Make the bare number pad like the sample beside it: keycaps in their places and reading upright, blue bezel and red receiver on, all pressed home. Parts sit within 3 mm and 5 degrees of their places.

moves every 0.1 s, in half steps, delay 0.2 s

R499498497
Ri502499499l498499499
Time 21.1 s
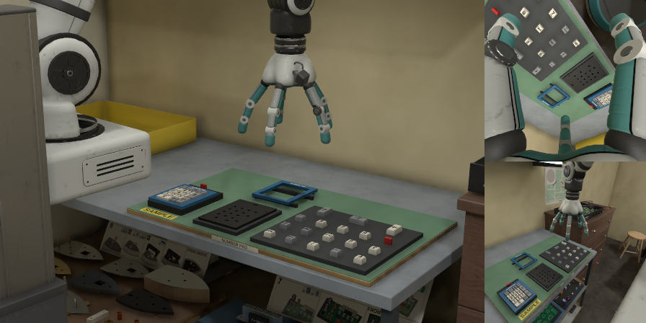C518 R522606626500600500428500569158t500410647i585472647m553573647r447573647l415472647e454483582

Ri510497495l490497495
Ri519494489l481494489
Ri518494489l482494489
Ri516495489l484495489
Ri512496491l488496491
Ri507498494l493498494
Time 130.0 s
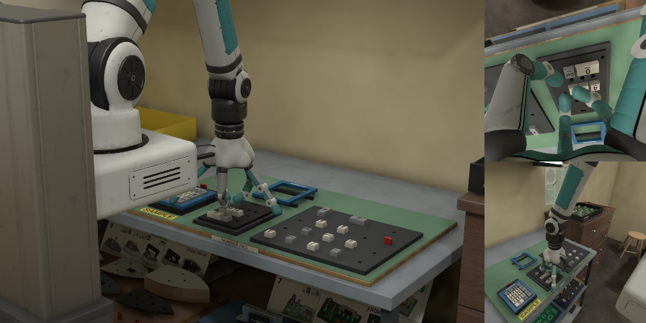C518 R495651642500600500519500598020t500482633i611464630m511514632r489515633l390464632e472498601

R549500455501414498500l498499498
R547500455501416498500
R547500455499416497500l497499497
R541500463499430497500
R529500473500450500500
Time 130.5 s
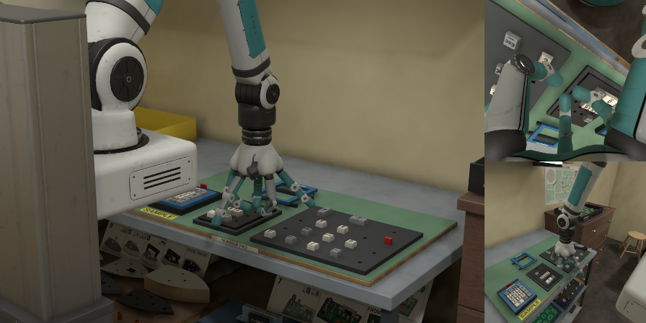C518 R508651630499600500442499582020t500482633i612464629m511514632r489515633l390464632e480497594

R516498483500470500500
Ri501500500
hold
hold
R501502498
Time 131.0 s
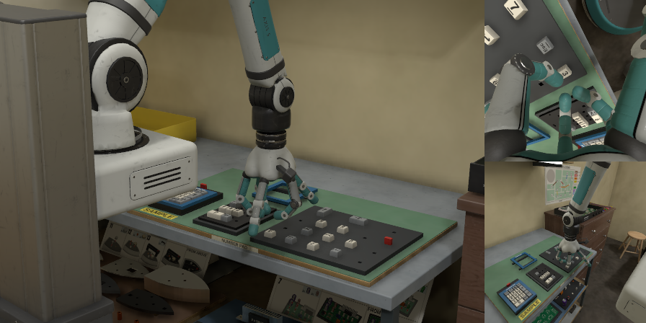C518 R513652625499600500419499558020t500482633i613463629m511514632r489515633l389464631e484497591

R501510498
R501518498
R499524497
R499526497
R499524497
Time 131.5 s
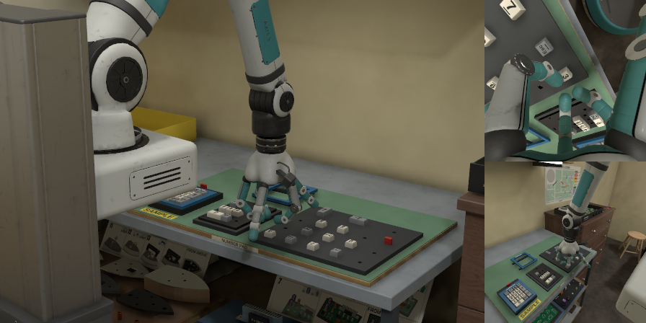C518 R514655625500600500419500559020t500482633i613464629m511514632r489515633l389464631e485499593

R501518498
R501512498
R501506498
R499502497
hold
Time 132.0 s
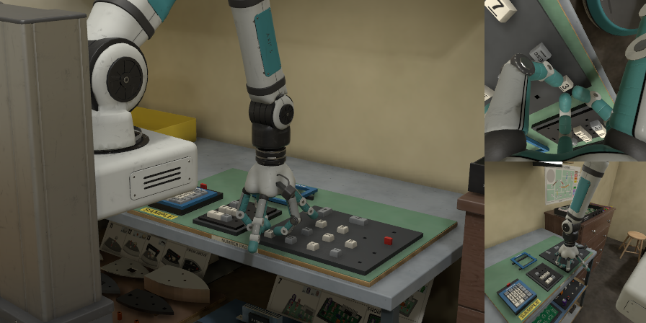C518 R514660625500600500419500559020t500482633i613464629m511514632r489515633l389464631e488503596

hold
Rt500502500m499499500r501498500
Rt500505500m497496500r503496500
Rr503496500
Rt500505500m497496500r503496500
Rt500501498m499499498r501498498l498500498
